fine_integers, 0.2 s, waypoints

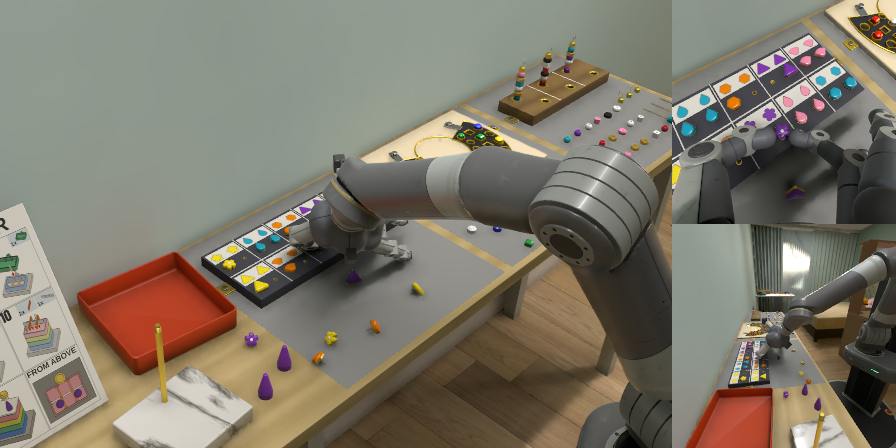R 612 -225 28, 31 -55 -78, -87 -50 0, 15, tips 0 -22 158, 30 113 166, 0 16 161, -30 113 166. Base. Camera 217 899 939, 27 -76 -59, -93 -37 5
61210,-22471,2808,23189,-13453,8154,1519,0,-2236,15817,3034,11302,16598,0,1612,16058,-3034,11330,16588,0,0,0

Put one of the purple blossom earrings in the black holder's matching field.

61212,-22472,2806,23188,-13455,8159,2446,0,-2687,15818,3034,11599,16402,0,2270,16059,-3034,11570,16394,3,0,4
